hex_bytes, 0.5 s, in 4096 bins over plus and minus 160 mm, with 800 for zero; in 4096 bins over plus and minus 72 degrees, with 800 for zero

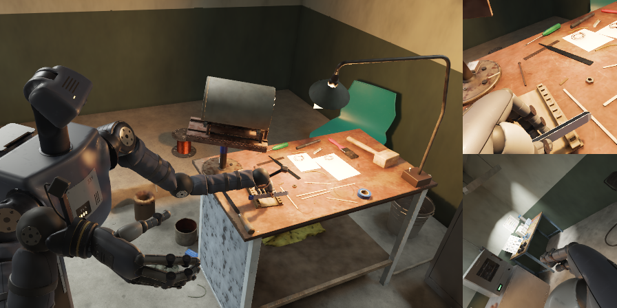R -54 492 497, 86 10 51, 50 10 -86, 96, tips 15 -12 123, 21 106 124, 4 106 125, -13 107 122, -28 104 102. L 255 1074 1392, 42 90 8, 20 0 -98, 3, tips 16 -37 125, 21 -55 126, 4 -54 125, -12 -51 121, -28 -51 109. Base. Camera 1135, 4 54 84, 100 -7 0

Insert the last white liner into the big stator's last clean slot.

8008008008008008000008008008008008008008008008008008008008008008008287F77B5800800800FFF8008008007FF80D7FE8008008007F97EA803800800800800800800
